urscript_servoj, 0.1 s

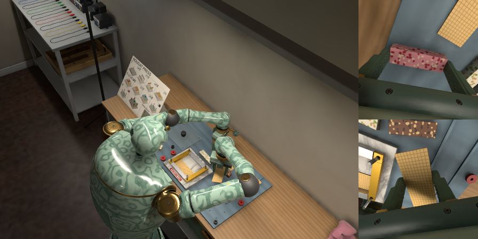R joints 120 31 -114 108 129 -87 61, 461 -129 983, 0 -1 -100, 57 -82 1, 49. L joints 93 -2 -94 33 121 -100 -9, 633 60 898, -1 0 -100, -97 -25 1, 97. Torso joints 299. Base. Camera -317 -775 2354, 43 55 -71, 80 -59 2
servoj([2.1014, 0.5384, -1.9982, 1.8788, 2.2541, -1.5116, 1.0670]) # right
rq_move(141) # right
servoj([1.6175, -0.0386, -1.6421, 0.5733, 2.1079, -1.7449, -0.1627]) # left
rq_move(30) # left
set_torso([0.299])
set_base([0.000, 0.000, 0.0000])

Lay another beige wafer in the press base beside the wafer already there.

servoj([2.0569, 0.3785, -1.8973, 1.8636, 2.2728, -1.5470, 0.8803]) # right
rq_move(144) # right
servoj([1.6168, -0.0387, -1.6420, 0.5719, 2.1075, -1.7440, -0.1646]) # left
rq_move(34) # left
set_base([0.000, 0.000, 0.0001])
